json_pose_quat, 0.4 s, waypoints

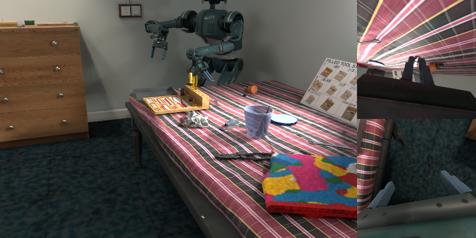R 444 -195 179, 34 -1 -94, 0 -100 0, 110. L 473 315 92, -14 67 -73, -98 -21 0, 15. Base. Camera 2179 1524 575, -71 -62 -34, -66 75 0
{"right": {"position": [0.444, -0.195, 0.179], "rotation": [0.002, 0.985, -0.001, 0.170], "gripper": 0.110}, "left": {"position": [0.473, 0.315, 0.092], "rotation": [0.230, -0.725, 0.583, 0.284], "gripper": 0.015}, "base": [0.000, 0.000, 0.000]}

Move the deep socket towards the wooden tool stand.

{"right": {"position": [0.443, -0.195, 0.178], "rotation": [0.002, 0.986, 0.000, 0.169]}, "left": {"position": [0.502, 0.238, 0.045], "rotation": [0.230, -0.726, 0.583, 0.282], "gripper": 0.000}}
